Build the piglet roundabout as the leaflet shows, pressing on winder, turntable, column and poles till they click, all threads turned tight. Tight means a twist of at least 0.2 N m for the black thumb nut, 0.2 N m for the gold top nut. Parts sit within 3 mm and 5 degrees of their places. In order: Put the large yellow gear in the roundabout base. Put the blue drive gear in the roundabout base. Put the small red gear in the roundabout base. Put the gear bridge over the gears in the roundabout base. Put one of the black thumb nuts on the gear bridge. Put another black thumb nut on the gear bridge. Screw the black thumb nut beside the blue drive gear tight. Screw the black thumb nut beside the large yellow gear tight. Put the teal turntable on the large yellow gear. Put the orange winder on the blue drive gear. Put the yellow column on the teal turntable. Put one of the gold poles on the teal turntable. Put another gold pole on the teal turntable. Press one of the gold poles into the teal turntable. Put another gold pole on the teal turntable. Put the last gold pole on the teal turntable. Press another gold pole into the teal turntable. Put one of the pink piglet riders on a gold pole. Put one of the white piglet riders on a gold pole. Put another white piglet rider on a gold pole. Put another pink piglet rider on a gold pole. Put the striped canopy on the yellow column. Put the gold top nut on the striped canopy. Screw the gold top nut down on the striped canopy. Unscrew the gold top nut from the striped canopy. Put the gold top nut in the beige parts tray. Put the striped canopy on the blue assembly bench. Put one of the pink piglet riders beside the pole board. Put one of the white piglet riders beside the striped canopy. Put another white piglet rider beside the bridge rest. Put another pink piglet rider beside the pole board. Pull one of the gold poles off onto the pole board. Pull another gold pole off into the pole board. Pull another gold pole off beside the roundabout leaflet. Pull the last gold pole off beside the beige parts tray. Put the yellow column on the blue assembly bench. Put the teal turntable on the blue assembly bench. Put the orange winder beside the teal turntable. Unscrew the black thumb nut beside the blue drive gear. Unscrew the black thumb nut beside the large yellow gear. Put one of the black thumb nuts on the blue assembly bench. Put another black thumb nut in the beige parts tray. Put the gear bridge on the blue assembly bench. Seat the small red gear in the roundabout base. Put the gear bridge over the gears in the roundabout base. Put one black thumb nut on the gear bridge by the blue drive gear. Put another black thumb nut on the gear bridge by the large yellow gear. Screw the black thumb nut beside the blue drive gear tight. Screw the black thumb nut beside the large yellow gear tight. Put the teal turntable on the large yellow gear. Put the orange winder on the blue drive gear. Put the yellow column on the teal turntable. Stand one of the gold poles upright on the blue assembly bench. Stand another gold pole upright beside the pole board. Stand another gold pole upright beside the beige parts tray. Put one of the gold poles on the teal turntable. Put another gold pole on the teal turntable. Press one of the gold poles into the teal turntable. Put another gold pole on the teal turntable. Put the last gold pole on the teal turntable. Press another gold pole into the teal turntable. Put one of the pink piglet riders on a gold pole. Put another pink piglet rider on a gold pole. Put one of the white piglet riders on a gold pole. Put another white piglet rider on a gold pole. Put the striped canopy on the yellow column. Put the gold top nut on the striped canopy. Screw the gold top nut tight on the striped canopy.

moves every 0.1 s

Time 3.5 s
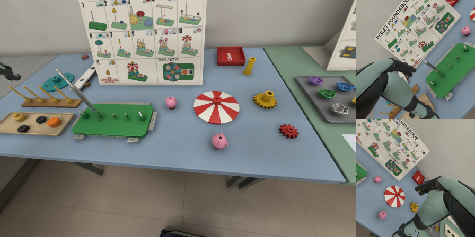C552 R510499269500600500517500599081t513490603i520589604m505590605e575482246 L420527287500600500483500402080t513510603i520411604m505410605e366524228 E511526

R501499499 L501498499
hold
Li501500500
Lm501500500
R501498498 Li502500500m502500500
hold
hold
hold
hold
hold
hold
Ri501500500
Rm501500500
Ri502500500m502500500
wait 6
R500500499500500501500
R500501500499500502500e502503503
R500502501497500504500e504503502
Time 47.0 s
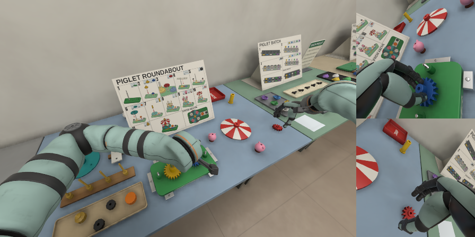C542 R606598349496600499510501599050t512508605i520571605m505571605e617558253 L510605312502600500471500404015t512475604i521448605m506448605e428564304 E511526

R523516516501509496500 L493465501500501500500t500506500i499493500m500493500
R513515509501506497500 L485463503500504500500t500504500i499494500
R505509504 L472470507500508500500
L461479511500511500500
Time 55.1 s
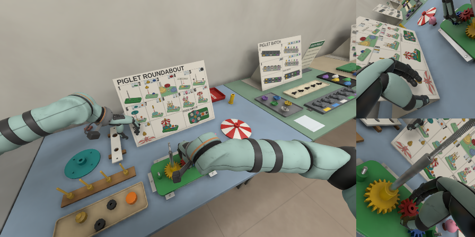C542 R501604309500600500464500593032t513514604i520559606m506558605e584565278 L449594333501600499422500437028t512481604i520440605m506441605e376552269 E511526

R500499499500502501500
R500499500499504502500
R500500501499504503500
R500500501500504503500
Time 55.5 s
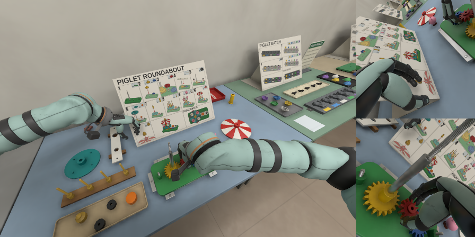C542 R501605309497600499468500595032t513514604i520559606m506558605e584566278 L449594333501600499422500437028t512481604i520440605m506441605e376552269 E511526

R500500500
R501501499
R501503499
R501503499
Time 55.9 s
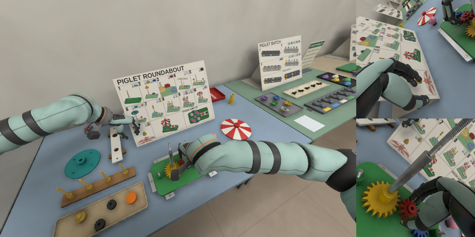C542 R501606310496600499470499595032t513514604i520559606m506558605e584567278 L449594333501600499422500437028t512481604i520440605m506441605e376552269 E511526

R501503498
R500503498
R500503499
R501503499
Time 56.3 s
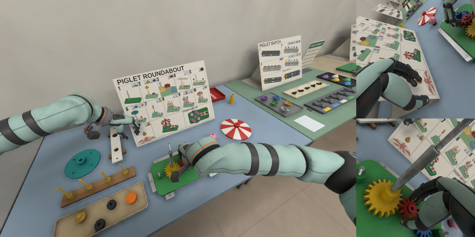C542 R500608310496600499470499595032t513514604i520559606m506558605e584569277 L449594333501600499422500437028t512481604i520440605m506441605e376552269 E511526

hold
Rt500510499i499493498m500496499
hold
hold
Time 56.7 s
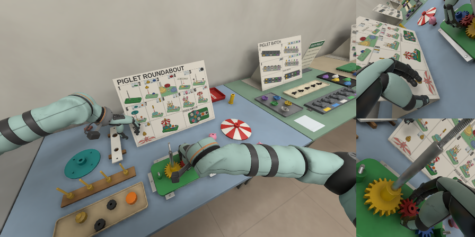C542 R501608310496600499470499595032t512514604i520558605m506558605e584569277 L449594333501600499422500437028t512481604i520440605m506441605e376552269 E511526

R501502498
R501504498
R501503499
hold
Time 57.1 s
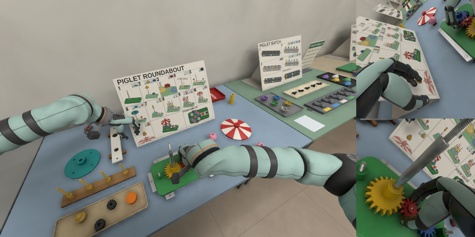C542 R501610310496600500470499595032t512514604i520558605m506558605e584570277 L449594333501600499422500437028t512481604i520440605m506441605e376552269 E511526

hold
hold
Rt500505499i499497499m500498499 L492500492500502500500t501506500i500495500m500494500
R501498498t500501500i500500501m500499500 L482502485500504500500t501511500i500489500m500489500
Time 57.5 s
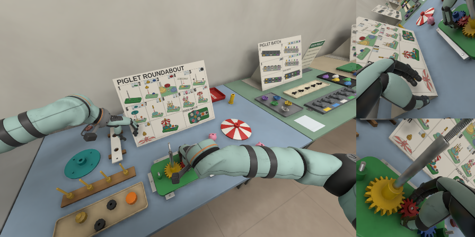C542 R501610310496600499470499595032t512514604i520559605m506559605e584570277 L446595330501600499421501439033t513483604i520438605m506438605e375551267 E511526

Rt500499500i500501500m500501500 L474502480500507500500t500512500i500489500m500488500
R500495499t500498500i500501500m500502500 L467504481500508501500i500492500
R501483499t500498500i500502499m500502500 L466505497500509501500
R505472499t500498500i500503500m500503500 L467506515500510501500t500502500
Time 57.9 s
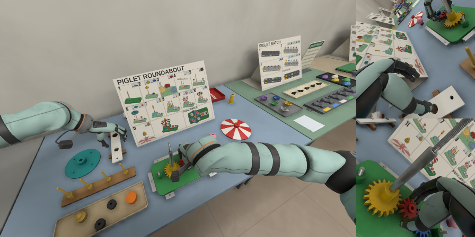C542 R501605310496600500470499595037t512512604i521561605m506561605e584568278 L432597328500600500414500450052t512493604i520428606m506428605e371542258 E511526

R520474498500502500500t500494500i500509500m500509500 L471507527500509501500
R536480497500503500500t501495500m500508500 L477507531500508501500
R548486495499503500500t501498500i499505500 L486509523500505501500
R554489494499503499500t501501500 L493510512500503501500
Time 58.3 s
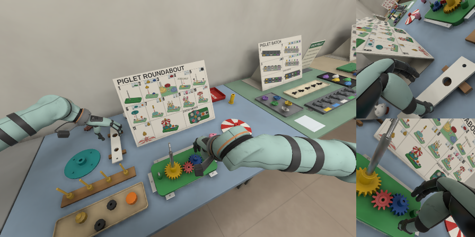C542 R517598308496600499474499597049t513507604i520569605m506569605e596561272 L423602339500600499409500459053t512494604i520428606m506428605e373554263 E511526

R555491494500503499500t500502500 L497506504
R554492494500503499500
R554492494500503499500
R555493494500504499500
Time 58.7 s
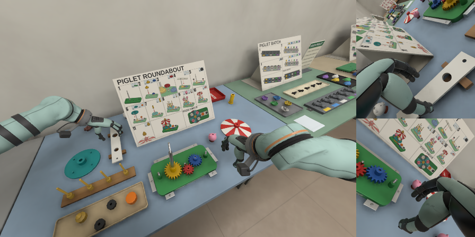C542 R541595306497600500479499598048t513509604i520569605m506570605e615557257 L422603340500600499409500460053t512494604i520428606m506428605e373556265 E511526

R555493495499504498500
R554492495499503499500
R554492495500503499500
R554492494500504499500
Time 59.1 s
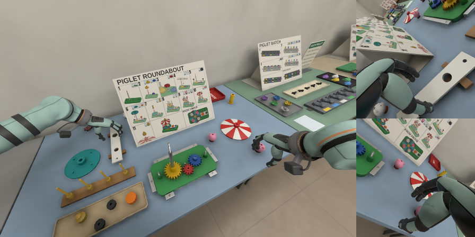C542 R565592304498600500484500599048t513509604i520569605m506570605e627549236 L422603340500600499409499460053t512494604i520428606m506428605e373556265 E511526

R554492494500504499500
R554492495500503499500
R554492495500503499500
R553492495500504499500
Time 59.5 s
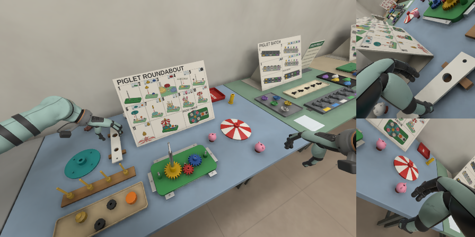C542 R589589302499600500489500599048t513509604i520569605m506570605e630539217 L422603340500600499409499460053t512494604i520428606m506428605e373556265 E511526

R553493495500504499500
R549493495500503499500
R529495496
R509498498500501499500
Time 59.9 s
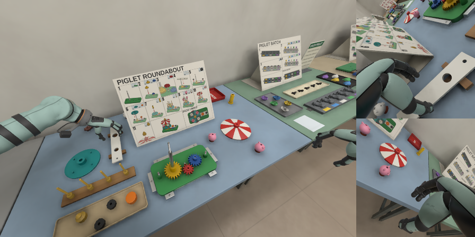C542 R605587301499600500492500600048t513509604i520569605m506570605e629531208 L422603340500600499409499460053t512494604i520428606m506428605e373556265 E511526

hold
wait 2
L500498499
hold
R499499498
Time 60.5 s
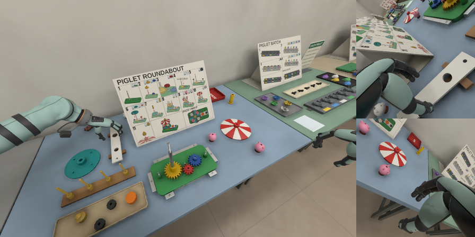C542 R605587301500600500493500600048t513509604i520569605m506570605e629531208 L422603340500600499409499460053t512494604i520428606m506428605e373556265 E511526

hold
hold
hold
L501506500501500499500
